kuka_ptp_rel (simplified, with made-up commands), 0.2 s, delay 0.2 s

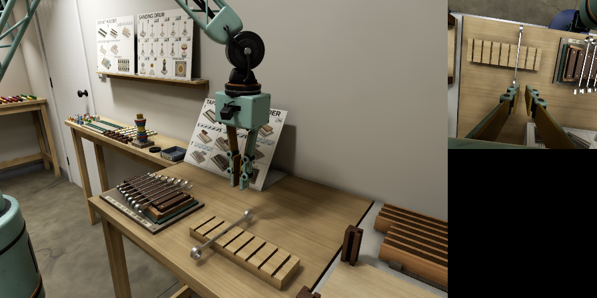R joints 43 31 104 1 45 -44, 563 -500 135, 0 2 -100, 0 100 2, 17. Torso joints 86. Base. Camera 12 -930 481, 70 62 -34, 66 -75 -1

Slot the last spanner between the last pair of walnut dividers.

PTP_REL {A1 0.13, A2 0.94, A3 0.05, A4 0.03, A5 -0.95, A6 -0.16}
